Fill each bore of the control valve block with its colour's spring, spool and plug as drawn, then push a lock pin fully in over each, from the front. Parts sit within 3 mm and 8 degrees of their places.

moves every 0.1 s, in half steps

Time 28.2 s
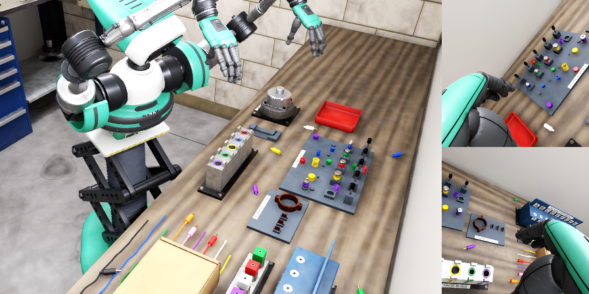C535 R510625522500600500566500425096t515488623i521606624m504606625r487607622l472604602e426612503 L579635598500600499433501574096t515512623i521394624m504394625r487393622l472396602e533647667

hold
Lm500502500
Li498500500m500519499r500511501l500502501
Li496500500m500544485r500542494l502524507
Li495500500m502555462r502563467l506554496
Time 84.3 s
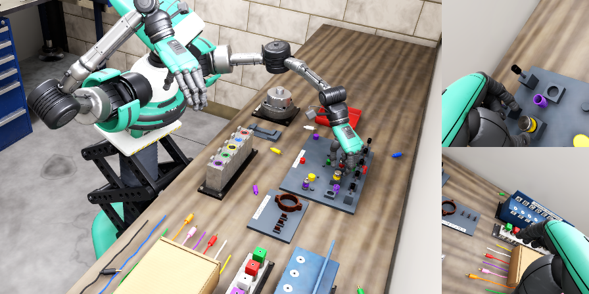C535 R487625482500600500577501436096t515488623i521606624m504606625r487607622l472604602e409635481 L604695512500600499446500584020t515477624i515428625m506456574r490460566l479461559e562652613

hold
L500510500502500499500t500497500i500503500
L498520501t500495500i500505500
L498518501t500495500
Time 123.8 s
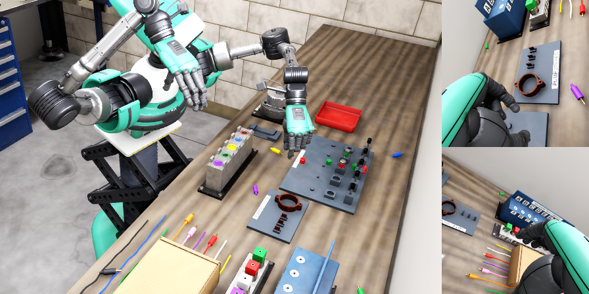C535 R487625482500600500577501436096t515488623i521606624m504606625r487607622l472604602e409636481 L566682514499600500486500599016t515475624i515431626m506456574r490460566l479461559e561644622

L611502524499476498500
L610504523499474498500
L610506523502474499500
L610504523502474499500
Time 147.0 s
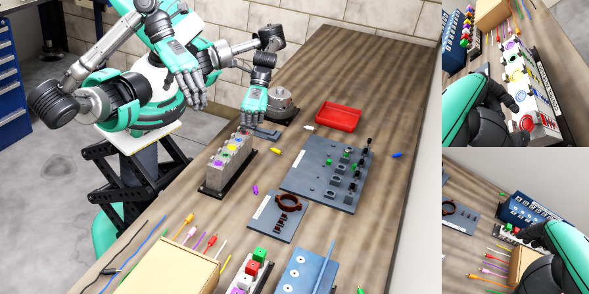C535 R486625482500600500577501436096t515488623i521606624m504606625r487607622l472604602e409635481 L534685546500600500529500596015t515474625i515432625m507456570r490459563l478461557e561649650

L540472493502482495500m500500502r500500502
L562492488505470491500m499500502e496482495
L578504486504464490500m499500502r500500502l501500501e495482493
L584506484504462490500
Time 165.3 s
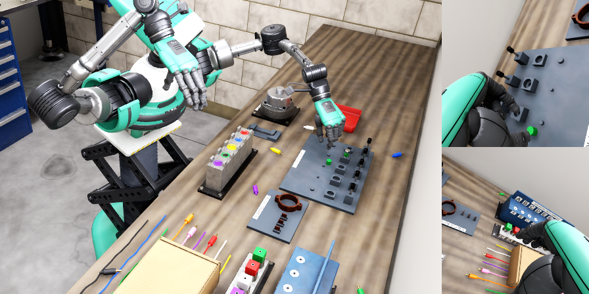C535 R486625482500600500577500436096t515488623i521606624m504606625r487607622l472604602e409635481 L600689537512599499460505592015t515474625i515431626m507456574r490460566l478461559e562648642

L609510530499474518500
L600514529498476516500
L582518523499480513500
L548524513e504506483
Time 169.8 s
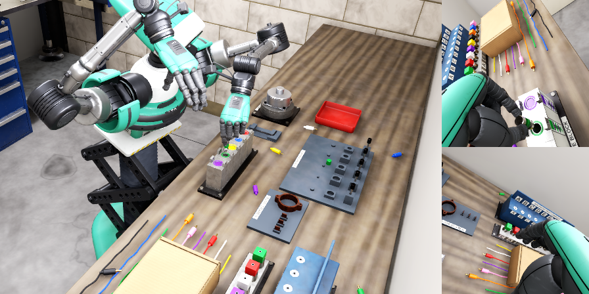C535 R486625482500600500577501436096t515488623i521606624m504606625r487607622l472604602e409635481 L517675514500600500529500596003t515466625i516441626m507455563r490458556l478458551e557637614

hold
L501500502
hold
hold
L499500503
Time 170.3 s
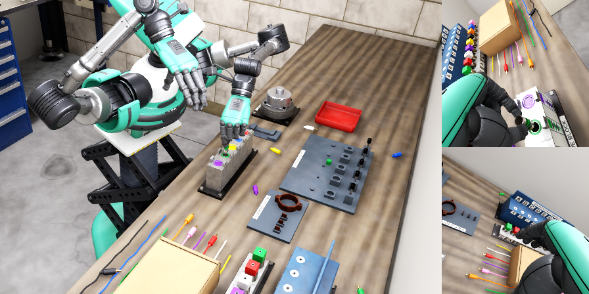C535 R486625482500600500577501436096t515488623i521606624m504606625r487607622l472604602e409635481 L517677514500600500529500596003t515466625i516441626m507455563r490458556l478458551e557637615

L500502504
L500508504
L499514503t502488496
L498516501
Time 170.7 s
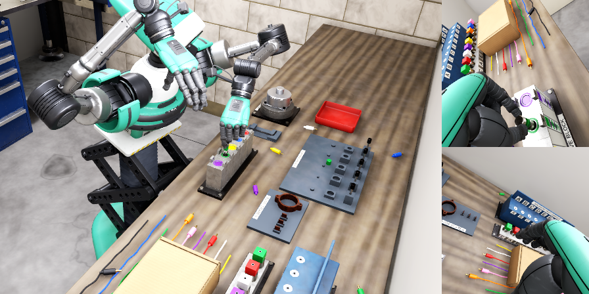C535 R486625482500600500577501436096t515488623i521606624m504606625r487607622l472604602e409635481 L517679515500600500529500596003t515466625i516441626m507455563r490458556l478458551e558638615

L499516498
L500518500
L498520501
L499522503e501500502
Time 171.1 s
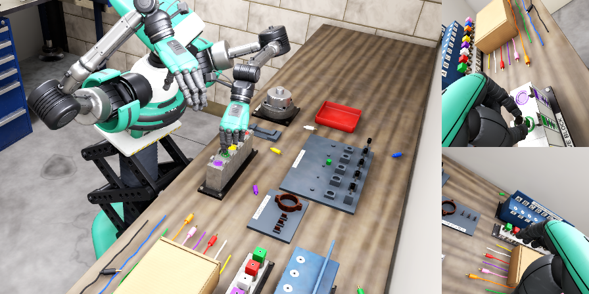C535 R486625482500600500577501436096t515488623i521606624m504606625r487607622l472604602e409635481 L517683514500600500529500596003t515466624i516441626m507455563r490458556l478458551e558639615

L500522500
L500512500
hold
hold
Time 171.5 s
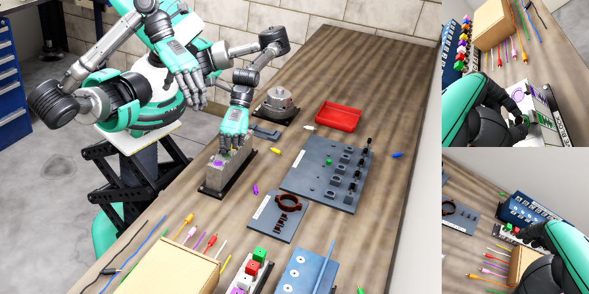C535 R486625482500600500577501436096t515488623i521606624m504606625r487607622l472604602e409635481 L517686514500600500529500596003t515466624i516441626m507455563r490458556l478458551e558639615

L501500502t501491497i501509497
Lt500497499i500503499
L498502501t500501500i500499500
Lt500501500i500499500
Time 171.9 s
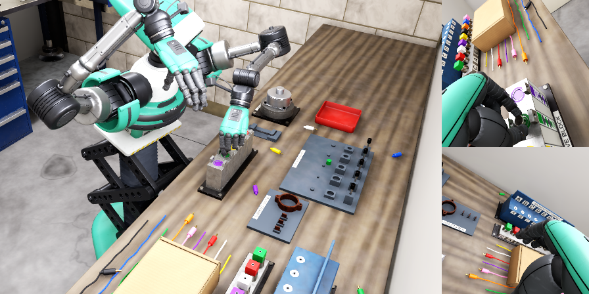C535 R486625482500600500577501436096t515488623i521606624m504606625r487607622l472604602e409635481 L517686514500600500529500596005t515467624i515440626m507455563r490458556l478458551e558640615

L500500500t500502500i500499500
Lt500502500i500498500
Lt500505500i499494500m500500502r500501501l500501501
Lm500499504r500503503l500502504
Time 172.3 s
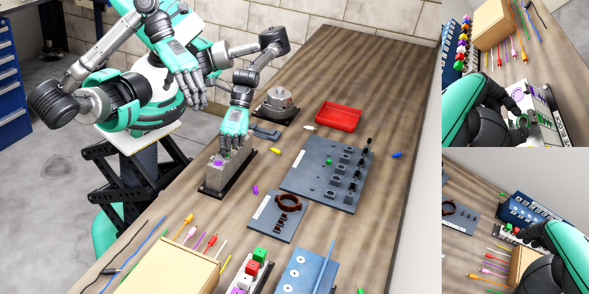C535 R486625482500600500577501436096t515488623i521606624m504606625r487607622l472604602e409635481 L517686514500600500529500596009t515470624i515437626m507455563r490458556l478459551e559640615

Lm500500505r500502506l500501503
Lm499502507l501501505
Lr500500503
L501496502t500501500i500499500m500501504r500500502l501501504
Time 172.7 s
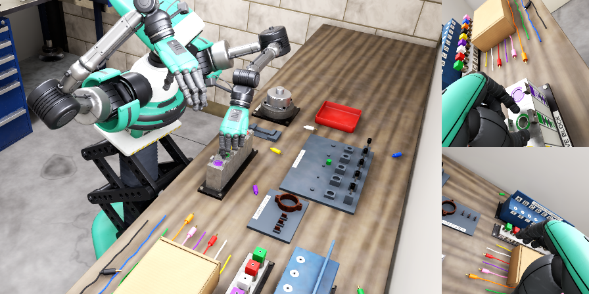C535 R486625482500600500577501436096t515488623i521606624m504606625r487607622l472604602e409635481 L517686514500600500529500596013t515473624i515433626m506457571r490460562l479460557e559640615

L505476502t500502500m500500502r500500502l500500502
L517458506500498500500m500500502r500500502l500500502
L553464513500494500500m500500502r500500502
L587484523500490500500r500500502e512510547
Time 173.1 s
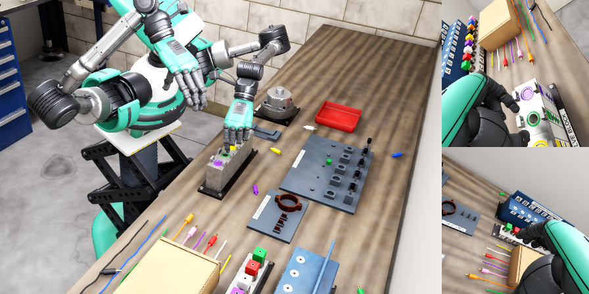C535 R486625482500600500577501436096t515488623i521606624m504606625r487607622l472604602e409635481 L522680516500600500527500596015t515475624i515432626m506457573r490460565l479461559e559639618

L604504529500488500500
L609514530500486500500
L606522528500484500500
L606522527499482498500e509522544
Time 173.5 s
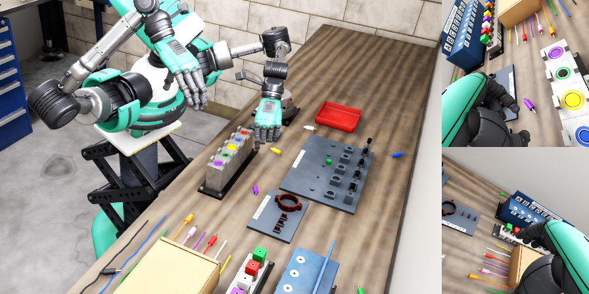C535 R487625482500600500577501436096t515488623i521606624m504606625r487607622l472604602e409635481 L544682521499600499517501598015t515475624i515432626m506457574r490460566l479461560e562645628

L604524527499482498500e506518536
L604524527500484500500e506520530
L604528527502484499500e506524526
L604528529502484499500e504520520
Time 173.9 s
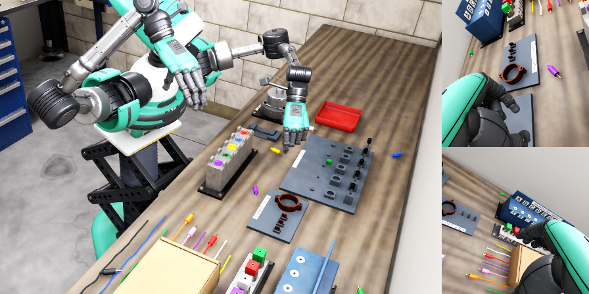C535 R486625482500600500577500436096t515488623i521606624m504606625r487607622l472604602e409635481 L566688527499600499505501600015t515475624i515432626m506457574r490460566l479461560e564649635

L604526527499484498500e505516517
L604526527499486498500
L604526527499486498500
L602526528500486500500
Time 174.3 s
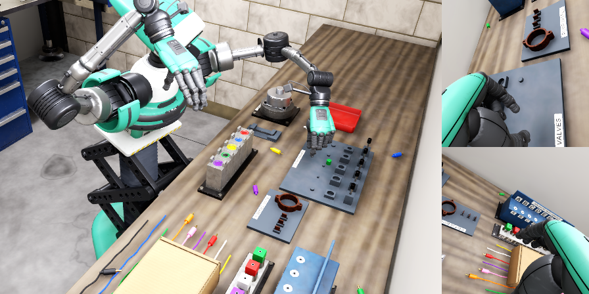C535 R486625482500600500577500436096t515488623i521606624m504606625r487607622l472604602e409635481 L588693533500600499494501600015t515475624i515432626m506457574r490460566l479461560e564653637

L594528525500486500500
L580532522501488497500
L546532512501492497500
L517528504e500504500
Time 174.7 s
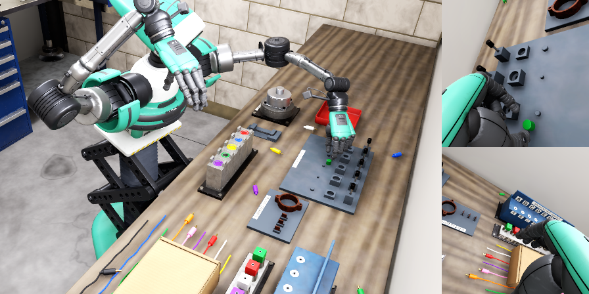C535 R487625482500600500577501436096t515488623i521606624m504606625r487607622l472604602e409635481 L604699537500600499487501599015t515475624i515432626m506457574r490460566l479461560e565658636

L500516500
hold
hold
hold
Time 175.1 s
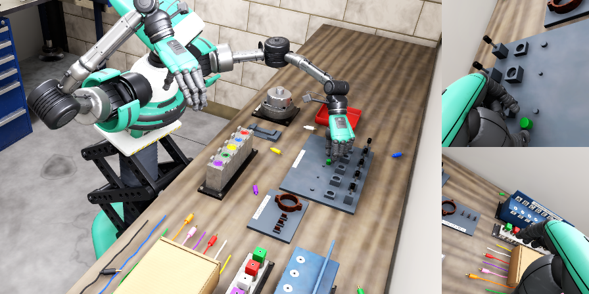C535 R486625482500600500577501436096t515488623i521606624m504606625r487607622l472604602e409635481 L604702537500600499486501599015t515475624i515432626m506457574r490460566l479461560e565657636

L500510500t500497500i500505499
L500520500t500495500i500507499
L498520501t500495500
L500510500t500495500i500505500
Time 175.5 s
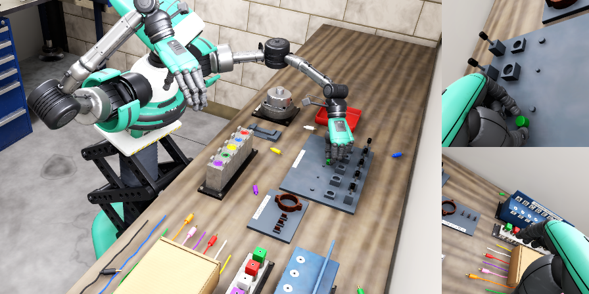C535 R487625482500600500577501436096t515488623i521606624m504606625r487607622l472604602e409635481 L605705537500600500486501599008t515471624i515437625m506457574r490460566l479461560e565659636

L500504500t500496500i500504500
Lt500496500i500504500
Lt500499500i500501500
Lt501495498i501505498m500500499r500500499l500500499
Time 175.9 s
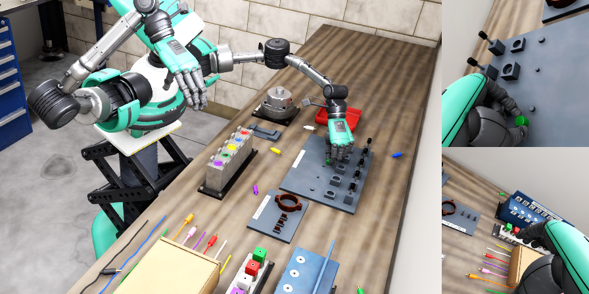C535 R486625482500600500577501436096t515488623i521606624m504606625r487607622l472604602e409635481 L605705537500600499486501599004t515468625i516440626m506457574r490460566l479461560e566659636

Lt501489496i502510496m500500497r500500497l500500497
Lt501487495i502513495l501500497
L498496501t501487496i502512496m500500497r500500497
L491476499500502500500m500500497r500500497l501499498
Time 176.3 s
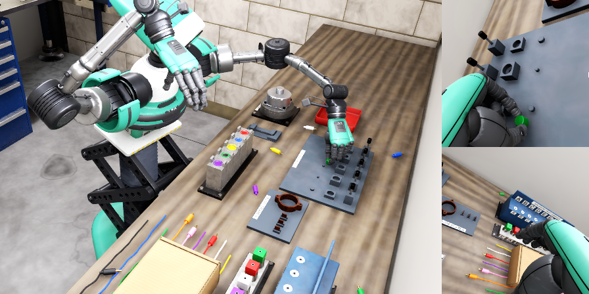C535 R487625482500600500577501436096t515488623i521606624m504606625r487607622l472604602e409635481 L604705537500600500486500599002t515466624i516441625m507457571r490460562l479461557e566659636

L479456496500504500500m500500497l500500498
L447454485500508500500m500500497r500500497l500500498
L415462476500512500500m500500497r500500497l500500498e494474507
L396468473500514500500
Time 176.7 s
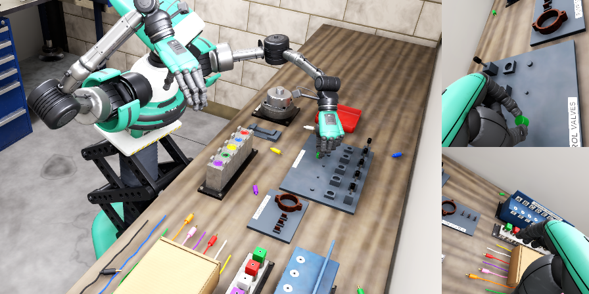C535 R487625482499600500577501436096t515488623i521606624m504606625r487607622l472604602e409635481 L591697533500600500493501600002t515466624i516441625m507456567r490460559l479460554e565655637

L392468472500516500500m500500497r500499498l500499498
L392472472500516500500
L394472472501516502500
L396470471501516502500t502488497m500499498r500499499l500499499e494476481
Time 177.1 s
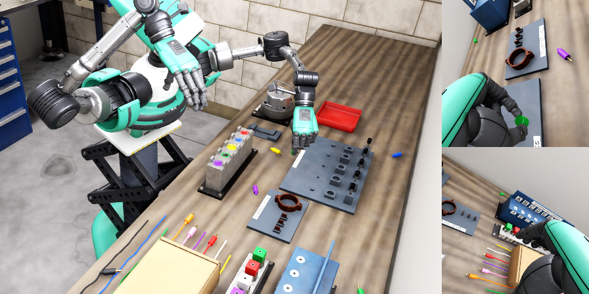C535 R487625482499600500577501436096t515488623i521606624m504606625r487607622l472604602e409635481 L569691528500600500504500600002t515466624i516441625m507456565r490459558l479459552e564651636

L396470471498514501500e494474479
L394470472498514501500e493474473
L394474473501516502500t502488496r499499499e493476466
L396466471500516500500
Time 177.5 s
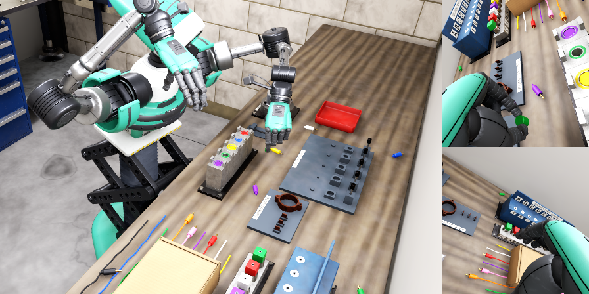C535 R486625482500600500577501436096t515488623i521606624m504606625r487607622l472604602e409635481 L550685522501600499514501599003t515466624i516441625m507455563r490459557l478458551e563646630

L394470473500516500500
L393472474500514500500
L396474473501514502500e482472451
L408488474501514502500e481474454
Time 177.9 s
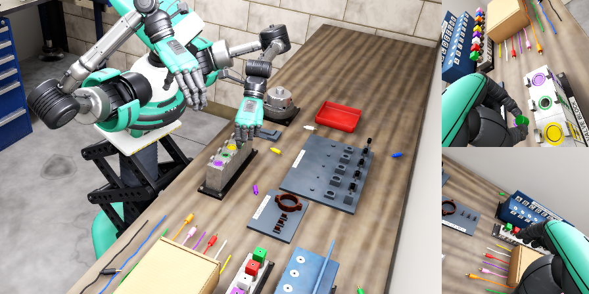C535 R486625482499600500577501436096t515488623i521606624m504606625r487607622l472604602e409635481 L525679516501600500525500597003t515466624i516441625m507455563r490458556l478458551e560640620

L425506480500512500500
L457520489498506501500
L483526496
L498518501
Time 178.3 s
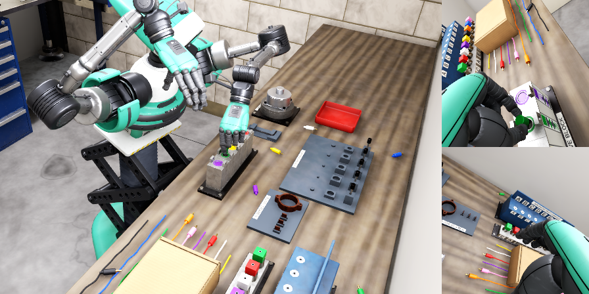C535 R486625482500600500577501436096t515488623i521606624m504606625r487607622l472604602e409635481 L517683514500600500529500596003t515466624i516441625m507455563r490458556l478458551e558639615

hold
hold
hold
L500504500
L503508501
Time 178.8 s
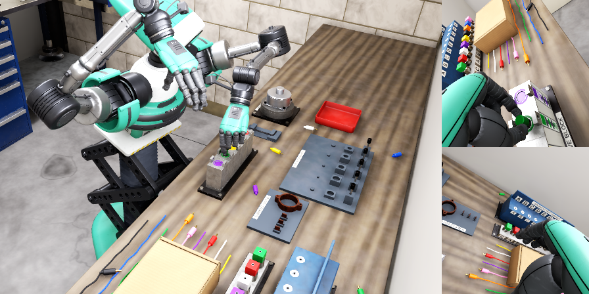C535 R486625482500600500577501436096t515488623i521606624m504606625r487607622l472604602e409635481 L517684514500600499529501596003t515466624i516441625m507455563r490458556l478458551e558639615

L503514501
L500514500
L498510501
hold
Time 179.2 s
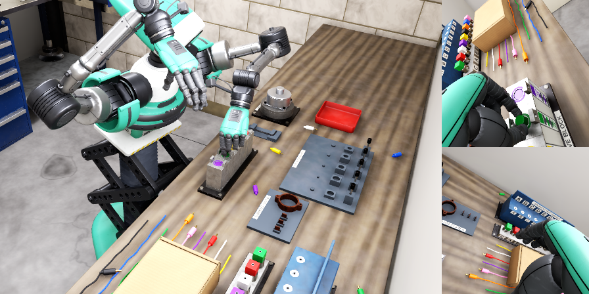C535 R486625482500600500577501436096t515488623i521606624m504606625r487607622l472604602e409635481 L517686514500600499529501596003t515466624i516441625m507455563r490458556l478458551e559640615

hold
L500500500t501494498i501506498
L500498500t500501500i500501500
Li500499500
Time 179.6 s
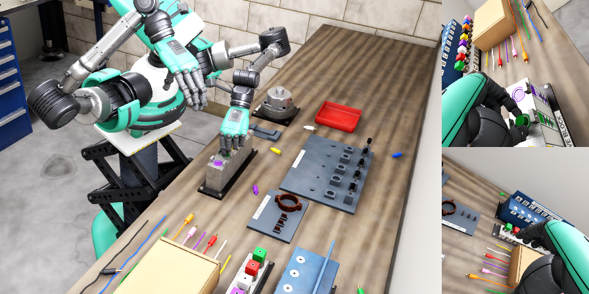C535 R486625482500600500577501436096t515488623i521606624m504606625r487607622l472604602e409635481 L517686514500600499529501596005t515468624i516441625m507455563r490458556l478458551e559640615

Lt500501500i500498500
Lt500501500i500498500
Lt500502500i499497500
Lt500504500i499495500m500500502r500501504l500501502
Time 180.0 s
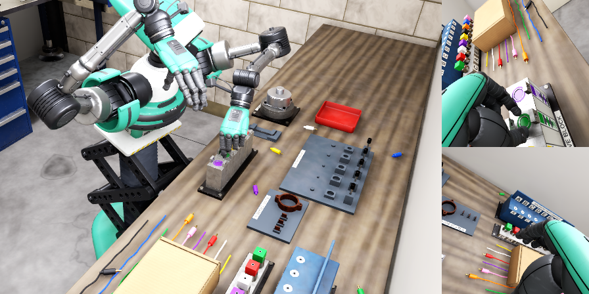C535 R486625482500600500577501436096t515488623i521606624m504606625r487607622l472604602e409635481 L517686514500600499529501596008t515470624i516437625m507455563r490458556l478458551e559640615

Lt500504500m500501507l501503503
Lm500500505r501502504l501502505
L501496502i500499500m500500503r500501505
L503480503m500502504
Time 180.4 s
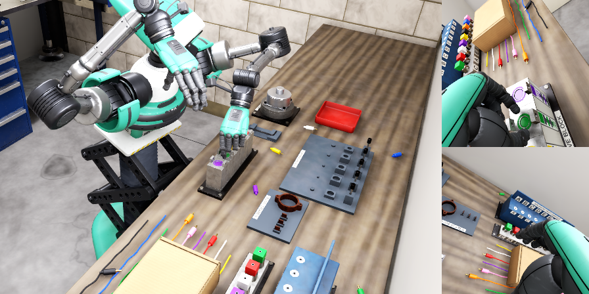C535 R486625482500600500577501436096t515488623i521606624m504606625r487607622l472604602e409635481 L517686514500600499529500596013t515473624i515434625m507456569r490460563l479461557e559640615

L512462504500498500500m500502504r500499503l500500502
L544462508500488500500r500500502e500488526
L578476516500476500500m499499502r500500502l500500502e503492540
L597486521500472500500e508502546
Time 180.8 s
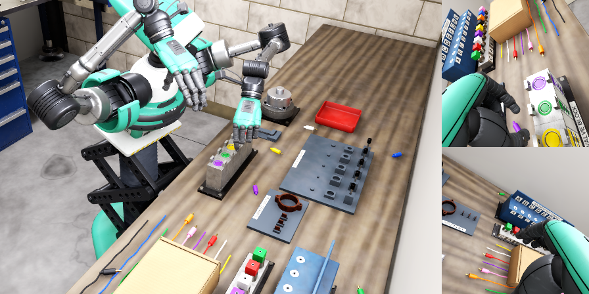C535 R486625482500600500577501436096t515488623i521606624m504606625r487607622l472604602e409635481 L528679516500600499518501598012t515473624i515433625m506457573r490460566l478461559e559638620

L601490522500472500500e507506540
L601492522500470500500m500499501e504502537
L601492520502470499500
L601490520502470499500
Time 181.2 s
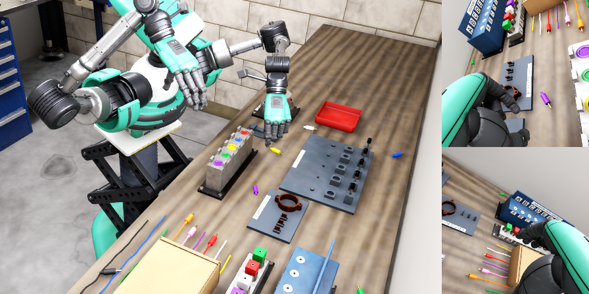C535 R486625482500600500577501436096t515488623i521606624m504606625r487607622l472604602e409635481 L547678520500600499500501600013t515473624i515433625m506457574r490460566l478461559e560639628

L601490522500472500500
L600490523499472498500
L599492521499472498500e500500515
L590492520502474499500
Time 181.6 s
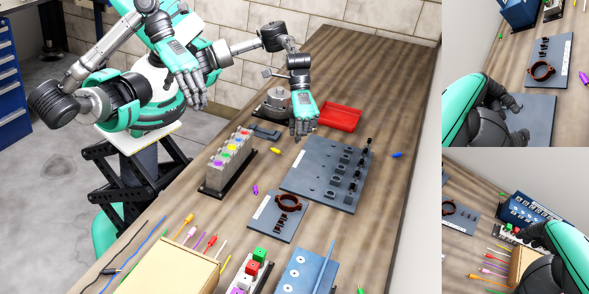C535 R487625482500600500577501436096t515488623i521606624m504606625r487607622l472604602e409635481 L571676525500600499477501597013t515473624i515433625m506457574r490460566l478461559e561641632

L578492516500476500500
L556494510499484498500
L535498507499490498500
L515498505
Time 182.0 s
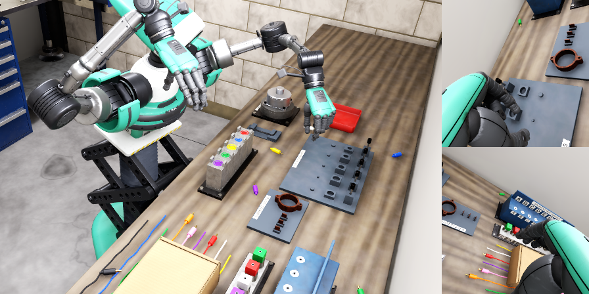C535 R487625482500600500577501436096t515488623i521606624m504606625r487607622l472604602e409635481 L581675527500600499466501594013t515473624i515433625m506457574r490460566l478461559e561642633

hold
hold
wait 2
B500499499
B500496489
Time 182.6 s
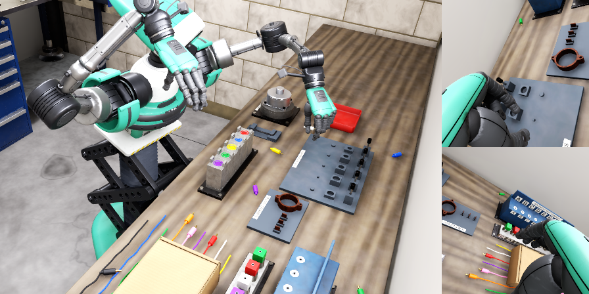C535 R486625482499600500577501436096t515488623i521606624m504606625r487607622l472604602e409635481 L581675527500600499467501594013t515473624i515433625m506457574r490460566l478461559e561642633

B500489472
L496498495502500499500 B499482454
B499477445
B499478445
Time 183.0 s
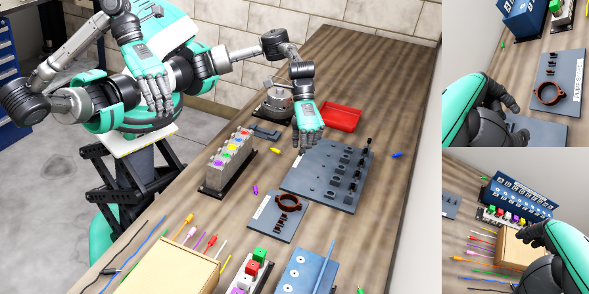C535 R465625471500600500568501427096t515488623i521606624m504606625r487607622l472604602e391635481 L565675503500600500480500598013t515473624i515433625m506457574r490460566l478461559e560641614

B499482455
B499489472
hold
hold
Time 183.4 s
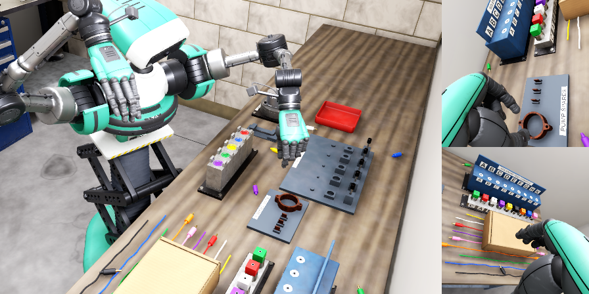C535 R452625467500600501563500422096t515488623i521606624m504606625r487607622l472604602e377635482 L554674491501600500486500599013t515473624i515433625m506457574r490460566l478461559e557641599

hold
hold
hold
hold
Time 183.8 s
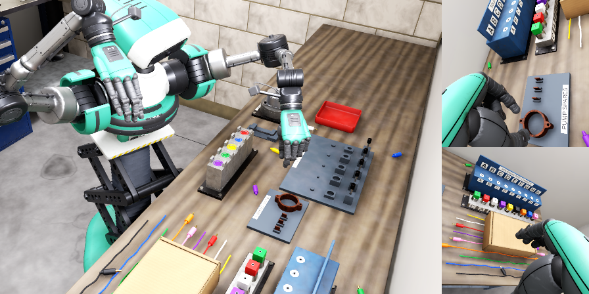C535 R454625467500600500563501422096t515488623i521606624m504606625r487607622l472604602e378635482 L556675492500600500486500599013t515473624i515433625m506457574r490460566l478461559e557641600

hold
hold
hold
hold
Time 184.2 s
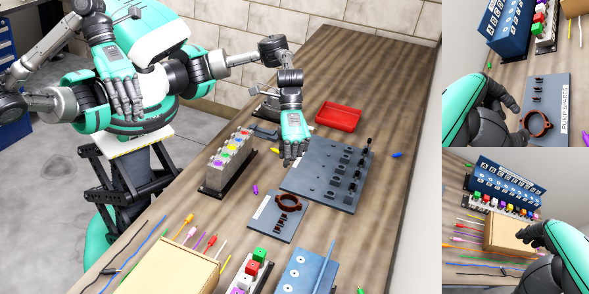C535 R454625468500600500563501422096t515488623i521606624m504606625r487607622l472604602e378635482 L556675492500600500486500599013t515473624i515433625m506457574r490460566l478461559e557641600

L526504499500492500500
L557510498500484500500
L588516499500476500500
L607520499500470500500
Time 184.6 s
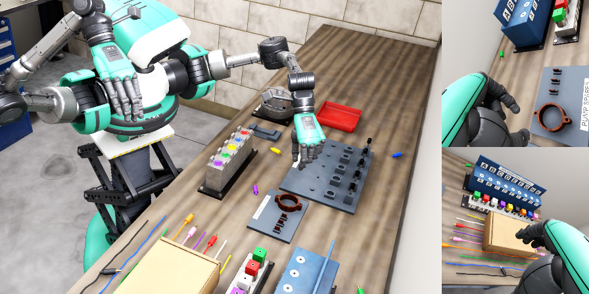C535 R453625468500600500563501422096t515488623i521606624m504606625r487607622l472604602e378635482 L569677492500600500474500596013t515473624i515433625m506457574r490460566l478461559e557643599

L614522499500468500500e501510483
L616520497500468500500e496506476
L616520497499468498500
L614520499499466498500
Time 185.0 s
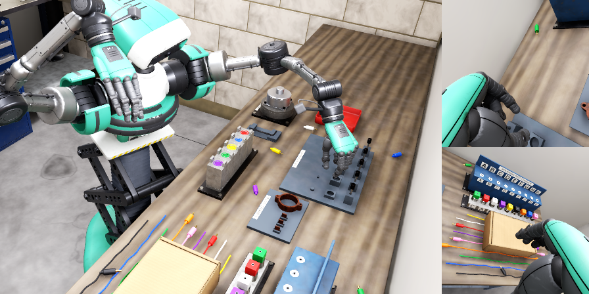C535 R453625468500600500563501422096t515488623i521606624m504606625r487607622l472604602e378635482 L590681491499600500455500589013t515473624i515433625m506457574r490460566l478461559e557645594

L607522499499468498500
L593524499499472498500
L557528498501484497500
L523528499
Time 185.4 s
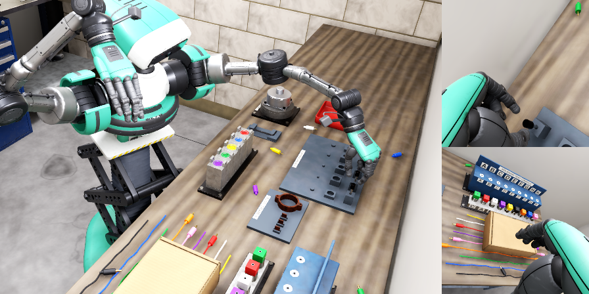C535 R454625467500600500563501422096t515488623i521606624m504606625r487607622l472604602e378635482 L609687491499600500439500579013t515473624i515433625m506457574r490460566l478461559e556650585

L504518499
hold
hold
hold
hold
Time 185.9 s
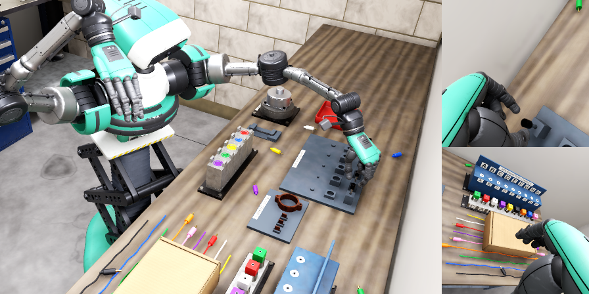C535 R454625468500600500563501422096t515488623i521606624m504606625r487607622l472604602e378635482 L609689491500600500439500579013t515473624i515433625m506457574r490460566l478461559e556651585

L497512499t500498500i500502500
L497524499498498501500t500496500i500504500
L498524501i500504500
L498512501t500496500i500505500e501498504
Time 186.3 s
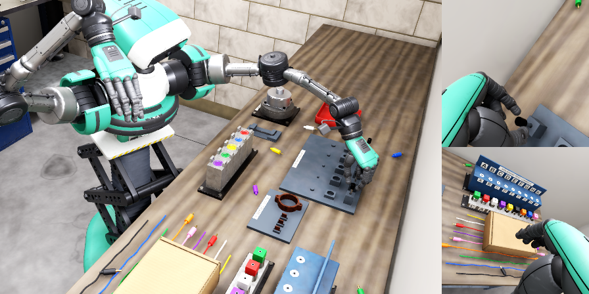C535 R454625468500600500563501422096t515488623i521606624m504606625r487607622l472604602e378635482 L609693491499600499438500578008t515469624i516437625m506456574r490460566l478461559e557652586

L500504500t500497500i500505500
Lt500497500i500505500
Lt500497500i501505500
Lt500499500
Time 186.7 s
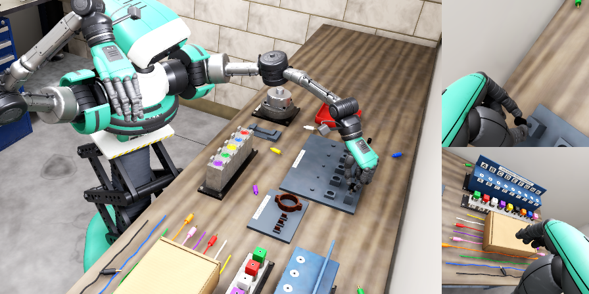C535 R453625468500600500563501422096t515488623i521606624m504606625r487607622l472604602e377635482 L609693491499600499438501579003t515467624i516442626m506456574r490460566l478461559e557651586

Lt500497499i501504499
Lt501492498i501508497m500500497r500499498l501500498
L498496501t501489497i501510496r500500497
L498478501m500500497r500500497l501500497
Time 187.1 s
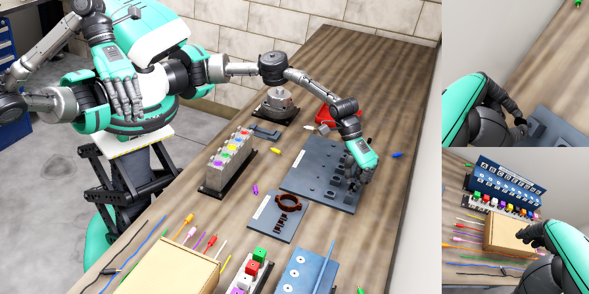C535 R454625467500600500563501422096t515488623i521606624m504606625r487607622l472604602e377635482 L609692491499600499438500579002t515466624i516443625m506456571r490460564l479461557e557651586

L498456501t501488496i502510496m500500497r500500497
L497438502502502499500m500500497r500500497l501500498
L489434505503504498500m500500497r500500497l500500498
L476456511513512494500
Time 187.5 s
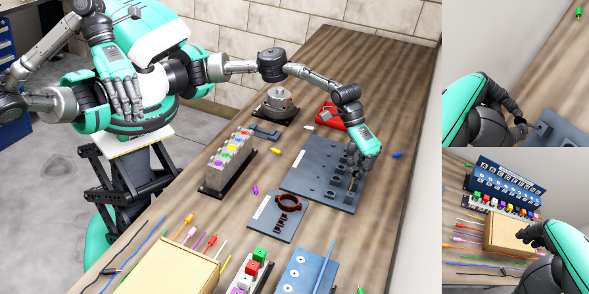C535 R453625468500600500563501422096t515488623i521606624m504606625r487607622l472604602e378635482 L607681492501600501440500580001t515465624i517443625m506456568r490460560l479461555e555648585

L464482514519520490500i501511496m500500497r500500497l500500498
L456498517524524486500e496476515
L453502519524526486500t501490497m500500497r500499498l500499498
L449504522526526485500
